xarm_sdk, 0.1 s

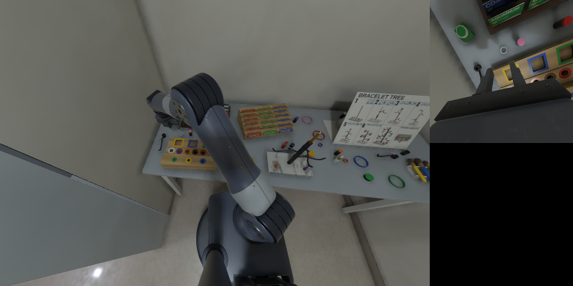R 519 373 120, 19 -4 -98, -19 -98 1, 38. Base. Camera 11 154 742, 54 -1 -84, -1 -100 0
arm.set_servo_cartesian([519.5, 372.8, 119.9, 179.6, -11.3, -11.1])
arm.set_gripper_position(293)
base.move(0.0, 0.0, 0.0)

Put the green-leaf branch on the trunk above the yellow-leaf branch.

arm.set_servo_cartesian([526.0, 400.5, 112.4, 180.0, -13.2, -2.4])
